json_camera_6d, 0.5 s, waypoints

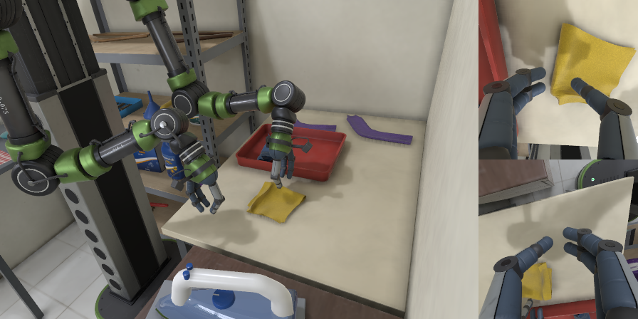R -81 121 830, 11 84 53, -81 -24 54, 13, tips 0 -16 146, 12 15 147, -12 15 147. L 127 55 939, 11 84 52, -46 51 -73, 34, tips 0 26 146, 12 -25 147, -12 -25 147. Base. Camera 592, -11 -84 -53
{"right": {"position": [-0.081, 0.121, 0.830], "rotation": [-0.583, 0.485, -0.652, -0.806, -0.239, 0.542], "gripper": 0.013, "thumb": [0.000, -0.016, 0.146], "index": [0.012, 0.015, 0.147], "middle": [-0.012, 0.015, 0.147]}, "left": {"position": [0.127, 0.055, 0.939], "rotation": [0.882, 0.161, -0.444, -0.459, 0.511, -0.727], "gripper": 0.034, "thumb": [0.000, 0.026, 0.146], "index": [0.012, -0.025, 0.147], "middle": [-0.012, -0.025, 0.147]}, "base": [0.000, 0.000, 0.000]}

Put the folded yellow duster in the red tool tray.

{"right": {"position": [-0.080, 0.121, 0.830], "rotation": [-0.583, 0.484, -0.653, -0.806, -0.238, 0.542], "gripper": 0.014, "thumb": [0.000, -0.016, 0.146], "index": [0.012, 0.015, 0.147], "middle": [-0.012, 0.015, 0.147]}, "left": {"position": [0.131, 0.090, 0.959], "rotation": [0.851, 0.196, -0.487, -0.514, 0.506, -0.693], "gripper": 0.026, "thumb": [0.000, 0.023, 0.146], "index": [0.012, -0.022, 0.147], "middle": [-0.012, -0.022, 0.147]}, "base": [0.000, 0.000, 0.000]}
